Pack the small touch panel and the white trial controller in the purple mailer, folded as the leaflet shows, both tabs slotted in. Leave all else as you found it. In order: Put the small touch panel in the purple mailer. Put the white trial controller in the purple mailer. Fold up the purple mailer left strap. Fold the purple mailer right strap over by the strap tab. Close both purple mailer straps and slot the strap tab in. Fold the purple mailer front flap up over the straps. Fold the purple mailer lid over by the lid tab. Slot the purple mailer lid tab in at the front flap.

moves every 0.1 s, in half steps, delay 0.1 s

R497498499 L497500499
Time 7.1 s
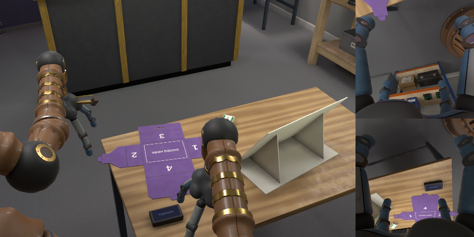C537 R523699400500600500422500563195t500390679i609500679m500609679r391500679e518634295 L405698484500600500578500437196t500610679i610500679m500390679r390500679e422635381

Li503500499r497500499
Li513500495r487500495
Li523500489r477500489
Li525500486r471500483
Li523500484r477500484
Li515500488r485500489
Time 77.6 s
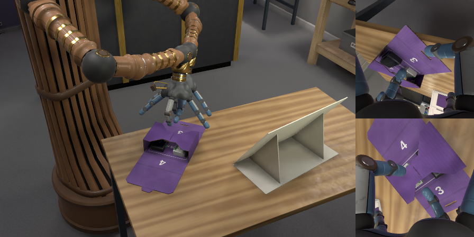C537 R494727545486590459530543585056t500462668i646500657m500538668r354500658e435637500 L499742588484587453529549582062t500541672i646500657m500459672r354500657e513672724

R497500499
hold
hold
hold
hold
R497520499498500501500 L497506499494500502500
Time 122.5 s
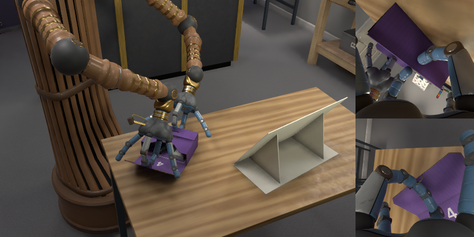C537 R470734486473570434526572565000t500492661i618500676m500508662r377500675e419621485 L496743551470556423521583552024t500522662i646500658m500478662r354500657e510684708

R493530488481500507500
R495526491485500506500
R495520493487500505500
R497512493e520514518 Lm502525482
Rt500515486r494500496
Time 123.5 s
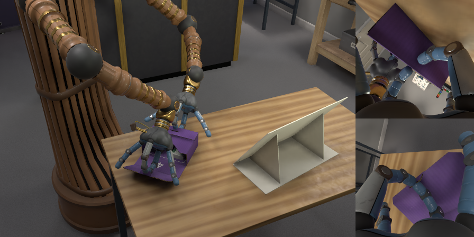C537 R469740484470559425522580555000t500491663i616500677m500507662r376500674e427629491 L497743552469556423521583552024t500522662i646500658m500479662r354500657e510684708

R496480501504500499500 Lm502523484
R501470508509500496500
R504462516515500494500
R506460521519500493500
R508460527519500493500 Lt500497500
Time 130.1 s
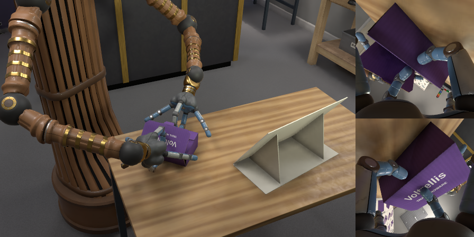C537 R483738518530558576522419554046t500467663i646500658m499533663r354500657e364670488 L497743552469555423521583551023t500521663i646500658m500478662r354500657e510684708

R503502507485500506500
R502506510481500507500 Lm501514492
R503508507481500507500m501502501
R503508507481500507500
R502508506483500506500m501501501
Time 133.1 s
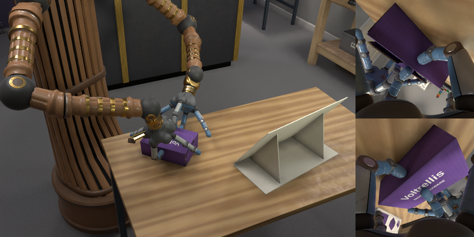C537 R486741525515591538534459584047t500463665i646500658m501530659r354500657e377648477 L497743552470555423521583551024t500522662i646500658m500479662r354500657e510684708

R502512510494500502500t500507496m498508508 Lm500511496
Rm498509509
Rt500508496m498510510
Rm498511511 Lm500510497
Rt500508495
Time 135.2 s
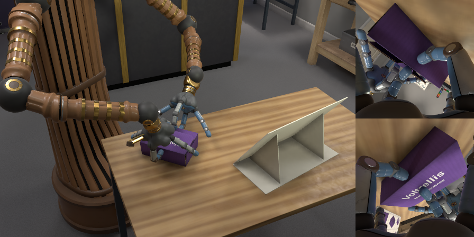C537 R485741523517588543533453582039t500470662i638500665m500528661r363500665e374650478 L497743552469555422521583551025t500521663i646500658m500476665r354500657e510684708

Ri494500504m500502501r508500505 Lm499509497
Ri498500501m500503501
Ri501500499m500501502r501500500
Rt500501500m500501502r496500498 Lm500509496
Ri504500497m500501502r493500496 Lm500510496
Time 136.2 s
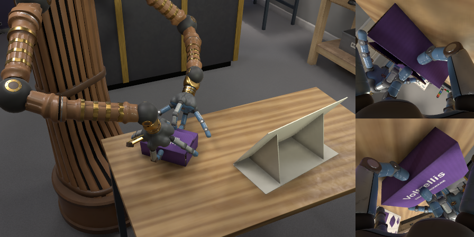C537 R485741523518588544533453582039t500471662i638500664m500529661r362500664e373650478 L496743551469555422521583551026t500521663i646500658m500476664r354500657e509684708

Rm501505503
Rm501505503 Lm500512494
Rm501505503
hold
Lm500513494
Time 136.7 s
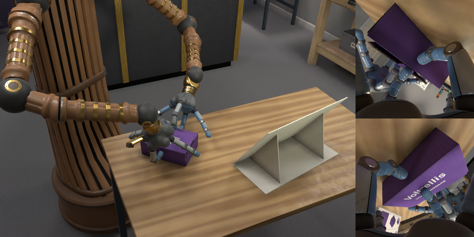C537 R485741523518588544533453582046t500467663i645500657m500533662r355500658e373650478 L496743551469555422521583551025t500521663i646500658m500476663r354500657e509684708

hold
R497502499m501503503
R497504497
R496504495
R496506495 Lm501514493
R496506495
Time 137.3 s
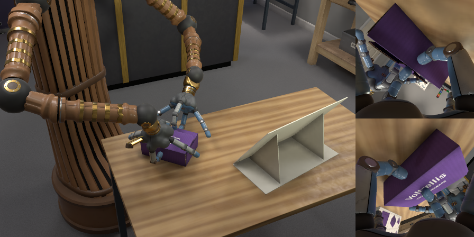C537 R485741522518588544533453582049t500467663i646500657m500536664r355500657e373651478 L496743551469555422521583551025t500521663i646500658m500477663r354500657e509684708

R496504495m501499501
hold
R498504501m501498500
Rm501497500 Lm500515493
hold
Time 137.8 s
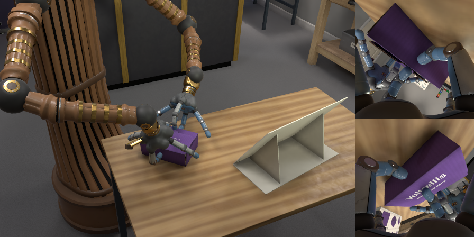C537 R484741521518588544533453582050t500467663i646500657m500536664r355500657e372651478 L496743551469555422521583551025t500521663i646500658m500477663r354500657e509684708

Rm501497500 Lm501515492
R497504499m501497500
R497504497 Lm501515492
R497504497 Lm501516492
R497502497
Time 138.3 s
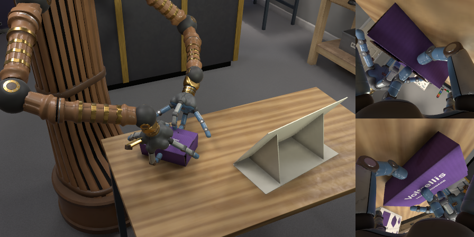C537 R484741520518588544533453582047t500467663i646500657m500533663r355500657e372651478 L496743551469555422521583551025t500521663i646500658m500477663r354500657e509684708

hold
Rm501499500
hold
hold
Lm501516491
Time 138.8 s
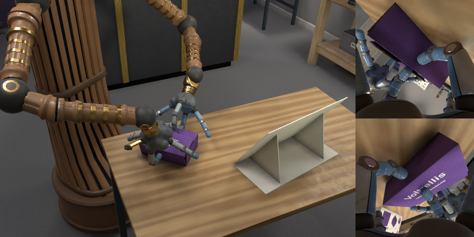C537 R484741520518588544533453582046t500467663i646500657m500532662r355500657e371651478 L496743551469555422521583551025t500521663i646500658m500477663r354500657e509684708

hold
R500502504m501501501
R500502506e511498500
R501502508e513496499 Lm501517491
R503500507
R500500506500500500500m501502502 Lt500501501
R500500504
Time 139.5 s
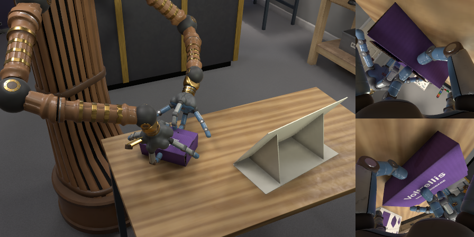C537 R484741521518588544533453582045t500467663i646500657m500532662r355500657e372650478 L496743551469555422521583551025t500521662i646500658m500477663r354500657e510684708

Rm500503502
hold
hold
hold
hold
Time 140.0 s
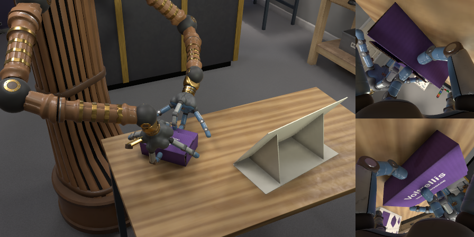C537 R484741521518588544533453582047t500467663i646500657m500533663r355500657e372650478 L496743551469555422521583551025t500522663i646500658m500477663r354500657e510684708

R499502498
R499502496m500502502
R497504497
hold
R500504500m500500501 Lm501517490
R501504502
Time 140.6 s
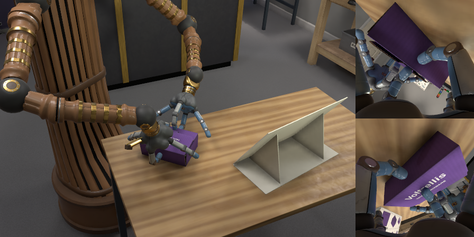C537 R484741521518588544533452582049t500467663i646500657m500535664r355500657e372650478 L496743551469555422521583551025t500522663i646500658m500477663r354500657e510684708

hold
Rm500499501
hold
Rm500499501 L497514503509500496500
R498502501m499499500 L498512505517502494500m500518490
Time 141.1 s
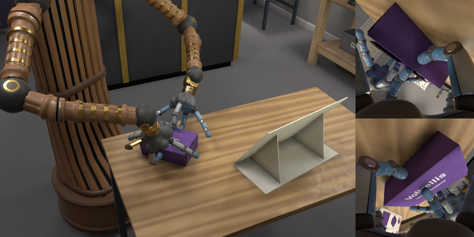C537 R484741521518588544533452582048t500467663i646500657m500534663r355500657e372650478 L496743551470556423521583552025t500522663i646500658m500477663r354500657e510684708

R497500499 L500510504524502491500
Rm500499500 L500510504526500490500m501517491
R500498500 L500510504524500491500
Rm500499501 L500510504521500492500t500499499m501513494
L499512503513500495500m501511496
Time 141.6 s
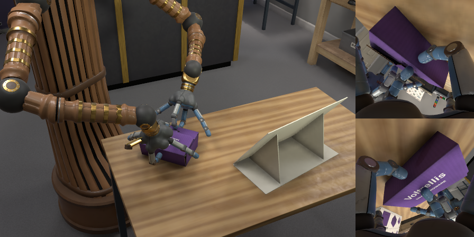C537 R484741520518588544533452582047t500467663i646500657m500533663r355500657e372650478 L497742552474571435527570566021t500524664i646500658m500483658r354500657e517678702

L500514504507500497500t500497498m501509497
L500514504m501508498
Lm501507500
Lm501506501
L499514503t500498499m501505502
R501502502 L496514500t500498499m501504502
R501502504m499501501 L495516498m501503502
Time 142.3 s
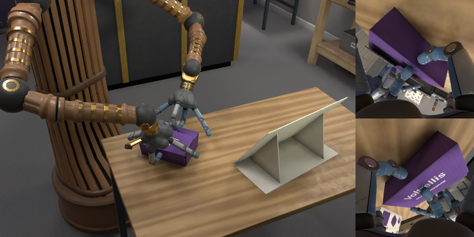C537 R484741520518588544533452582046t500467663i646500657m500532663r355500657e372650478 L497742552475574438528567569019t500522663i646500658m500484659r354500657e519677699

L494516496m501501503
R501502504m499502501 L493516494m501500504
Lm501499505
R499504503 Lm501499505
Rm499502501 Lm501498506
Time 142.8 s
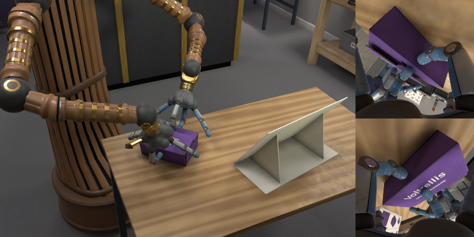C537 R484741521518588544533453582046t500467663i646500657m500533662r355500657e372650478 L496742551475574438528567569020t500521662i646500658m500482660r354500657e518677698

L496514500m501498506
Lt500501500m501497506
R500502500 Lt500501501m501498506
Lm501498506
Lt500501501m501498506
Rm500501502 Lm501497505
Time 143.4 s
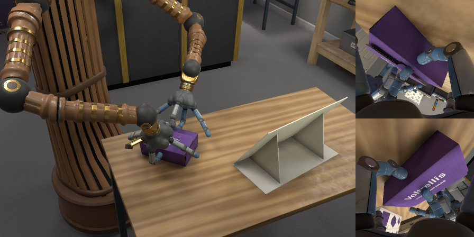C537 R484741521518588544533453582047t500467663i646500657m500533662r355500657e372650478 L496742551475574437528567569022t500521663i646500658m500480662r354500657e518677698

hold
R499502498 Lm500497505
hold
R497504499 Lm500497506
Lm500496506
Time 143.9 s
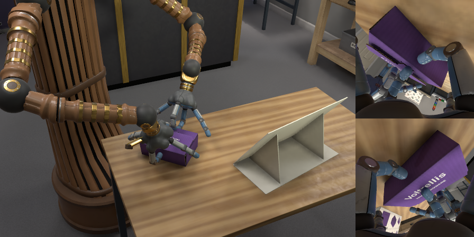C537 R484741521518588544533452582048t500467663i646500657m500534663r355500657e372650478 L496742551475574437528567569023t500522663i646500658m500479662r354500657e518677699

hold
hold
hold
R499504498 L497514499
Rm500499501 L498514501m501496506
Rm500499500
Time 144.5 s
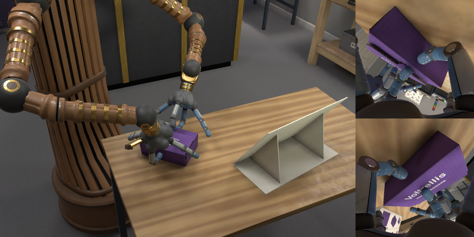C537 R484741521518588544533452582048t500467663i646500657m500534663r355500657e372650478 L496742551475574437528567569024t500522663i646500658m500478663r354500657e518677699

R497504499 L496514501m500496506
Rm500499500 L496514501
Lm500497505
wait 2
R498504501500500500500 Lm500498505
R498504501502500499500
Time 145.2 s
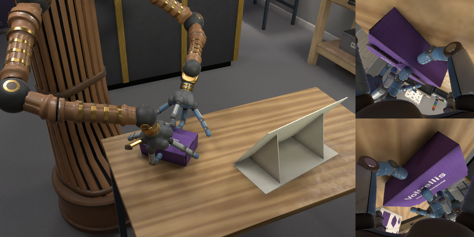C537 R484742520518588544533452582047t500467663i646500657m500534663r355500657e372651478 L497742552475574437527567568026t500522663i646500658m500476663r354500657e518677699

R501504502504500499500m500499501 Lm500499504
R501506504506500498500
R500506506506500498500m500499501 Lm500500504
R501504508504500499500
R502504510502500499500
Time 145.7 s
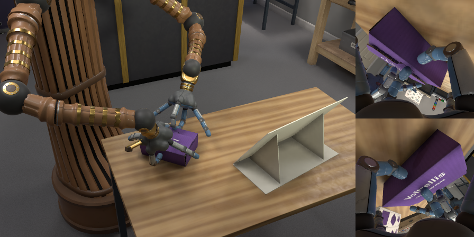C537 R484742521520585548532448579046t500467663i646500657m500532662r355500657e371653479 L497742552475574437528567568026t500522663i646500658m500477663r354500657e518677699

R502504512502500499500
R502502512m500503503 Lm500500504
R502502510m500504503
R501502508m500505503
Lm500501503
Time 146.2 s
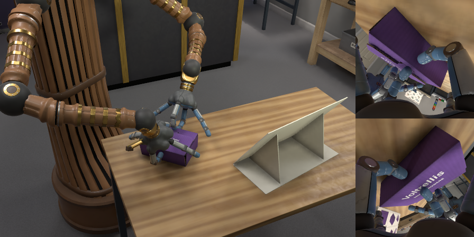C537 R485742523520585549532447578045t500466663i646500657m500531662r355500657e371654479 L496742552475574437528568568025t500522663i646500658m500477663r354500657e518677699

Rm500505503
hold
Rt500501499
hold
Rm500503503 Lm500501503
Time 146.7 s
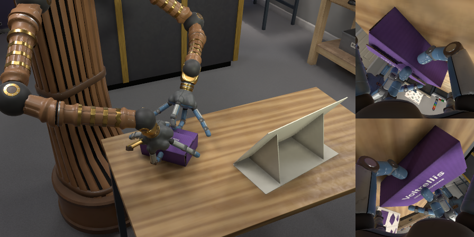C537 R485742523520585549532447578047t500466663i646500657m500533662r355500657e371654479 L496742552475574437528567568025t500522663i646500658m500477663r354500657e518677699

R500502504500498500500
R500502506 Lm500502503
R501502508498498501500t500502499
R502502510496498501500e518488496
R502502512494500502500e519486495
R503502514493500503500m500503503e518490497 Lm501501503
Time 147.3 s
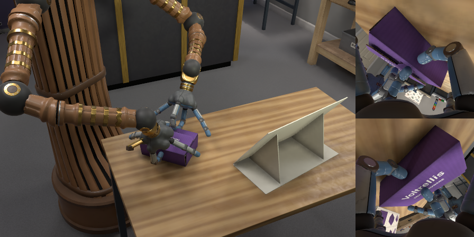C537 R485741523519585549531447579048t500466663i646500657m500534663r355500657e372653479 L496742552475574437528567568025t500522663i646500658m500478663r354500657e518677699

R503504514493500503500t500503499
R503506514493498503500t500504499
R503506514493498503500
R504508516493500503500t500505498m500504505 L499514503
R504510516493500505500t500506497m500505506
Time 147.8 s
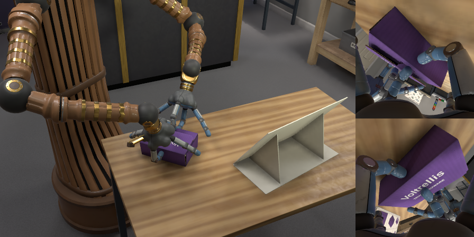C537 R486741524518588544532453582049t500464665i646500657m500532661r355500657e374650478 L496742552475574437528567568024t500522663i646500658m500478663r354500657e518677699

R504510516493498505500t500507496 L497514503
R503512514493498503500t500508495 L497514503
R503514514493500503500t500509495m499506508
R501514515493500503500 L498514501m500501503
R501512515493498503500t500509495m499507508 L498514501
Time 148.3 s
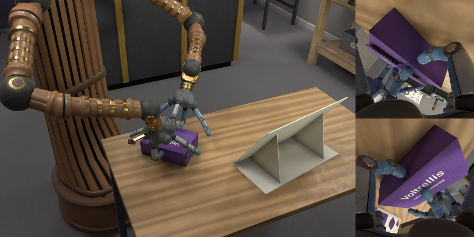C537 R486741525516590540534457584049t500464665i646500657m500532661r355500657e377648477 L497742552475574437528567569023t500522663i646500658m500480662r354500657e518677700

Rt500509496m499507508 Lm500497505
Rt500509496 Lm500496506
R501512508 Lm500496506
Lm500495507
R502512510
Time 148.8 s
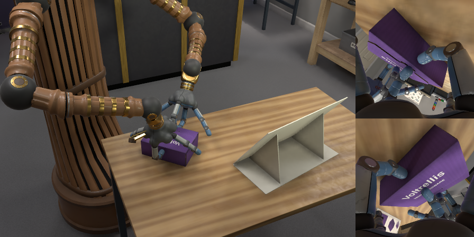C537 R486741525515591538534459585049t500467664i646500657m500535663r355500657e378647477 L497742553475574437528567569022t500522663i646500658m500481661r354500657e518677700

Rt500507497 Lm500494507
R501512508m499503506
R500512506 L496514500m500493508
R500512504t500506497 Lm500493508
R499512503t500505498m499502505 Lm500493509
R496512500 L495512498m500492509
R495512498m499501504 L494510496
R496512495t500502499m499500503 L496508495
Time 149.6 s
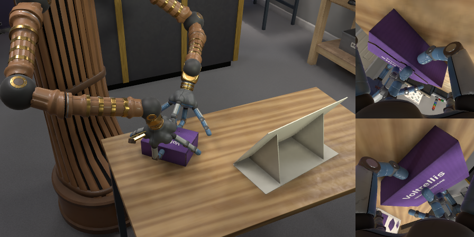C537 R486741525515591538533459585048t500469664i646500657m500536665r355500657e377647477 L497742553475574437527567569023t500522663i646500658m500479662r354500657e518677700

R496512495m499499503 L495506493504500499500
R496512495t500500501m499499502 L495504493
R494510496t500499501m499499502 L493504494504500499500
R494510496m499499502 L494502496504500499500m500495504
R496510495t500498500 L496502495504500499500m500496503
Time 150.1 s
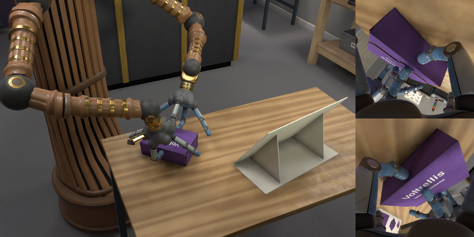C537 R485741523515591538533459585046t500469665i646500657m500535664r355500657e376647477 L497742552476575438528566570026t500522663i646500658m500476666r354500657e519677699

R496510495m499498501 L496502495m500497502
R494510496t500498498 L496502495504500499500m500497501
Lm500498500
Lm500499500
R498508501 Lm500500499
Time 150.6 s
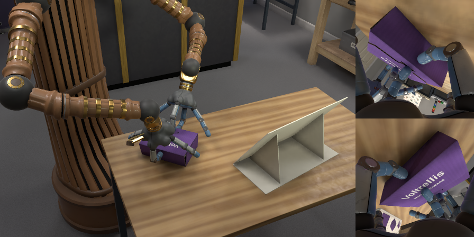C537 R485741522515591538533459585048t500467664i646500657m500534664r355500657e376647477 L496742551476577440528564571028t500522663i646500658m500475666r354500657e520676696

Rm499498501 Lm500501499
Lm500502498
Lm500503498
Rm500498501 L498502501m500503498
R498506501498502501500 L498504501m501503498
R498506501503502501500e505502502 L498506501m501504498
R499506503504502500500m499498501 Lm501504498
